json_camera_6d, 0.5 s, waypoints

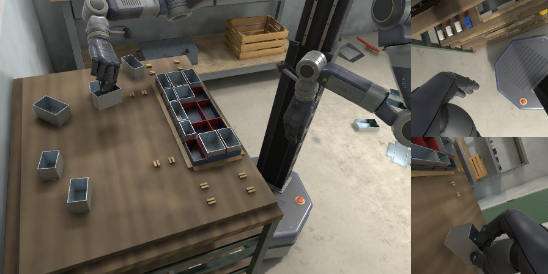R -292 -137 928, -25 94 25, 65 35 -68, 0, tips 15 40 124, 23 51 125, 7 53 125, -10 42 56, -22 42 51. L 316 -49 1075, 48 31 82, 59 -81 -4, 96, tips 15 12 123, 21 -106 124, 4 -106 125, -13 -107 122, -28 -104 102. Base. Camera 1576, 6 -71 -70
{"right": {"position": [-0.292, -0.137, 0.928], "rotation": [0.719, 0.011, 0.695, 0.648, 0.353, -0.675], "gripper": 0.000, "thumb": [0.015, 0.040, 0.124], "index": [0.023, 0.051, 0.125], "middle": [0.007, 0.053, 0.125], "ring": [-0.010, 0.042, 0.056], "little": [-0.022, 0.042, 0.051]}, "left": {"position": [0.316, -0.049, 1.075], "rotation": [-0.651, -0.502, 0.569, 0.589, -0.807, -0.038], "gripper": 0.096, "thumb": [0.015, 0.012, 0.123], "index": [0.021, -0.106, 0.124], "middle": [0.004, -0.106, 0.125], "ring": [-0.013, -0.107, 0.122], "little": [-0.028, -0.104, 0.102]}, "base": [0.000, 0.000, 0.000]}

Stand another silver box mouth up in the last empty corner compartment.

{"right": {"position": [-0.190, -0.090, 0.887], "rotation": [0.385, -0.211, 0.899, 0.922, 0.034, -0.387], "gripper": 0.000, "thumb": [0.017, 0.053, 0.119], "index": [0.022, 0.044, 0.123], "middle": [0.006, 0.047, 0.122], "ring": [-0.010, 0.043, 0.055], "little": [-0.021, 0.042, 0.051]}, "left": {"position": [0.316, -0.049, 1.075], "rotation": [-0.651, -0.502, 0.570, 0.589, -0.807, -0.038], "gripper": 0.096, "thumb": [0.015, 0.012, 0.123], "index": [0.021, -0.106, 0.124], "middle": [0.004, -0.106, 0.125], "ring": [-0.013, -0.107, 0.122], "little": [-0.028, -0.104, 0.102]}, "base": [0.000, 0.000, 0.000]}
